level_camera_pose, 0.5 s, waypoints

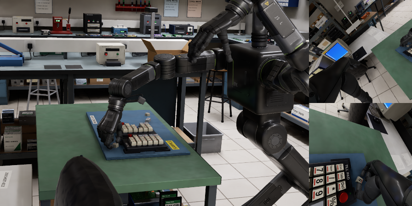R -129 575 1544, 10 97 20, -45 22 -87, 11, tips 18 28 106, 17 65 108, 6 43 74, -10 40 66, -22 39 60. L 167 178 1222, 0 100 0, 96 0 27, 96, tips 15 12 123, 21 -106 124, 4 -106 125, -13 -107 122, -28 -104 102. Base. Camera 589, 1 25 97, 100 -4 0
R468644636510597520455522413011t500500500i500500500m500500500r500500500l500500500 L542544555500600500596500527096t500500500i500500500m500500500r500500500l500500500 B500500500

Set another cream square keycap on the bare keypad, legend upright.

R468644636510597520455522413004t500502500i501495500
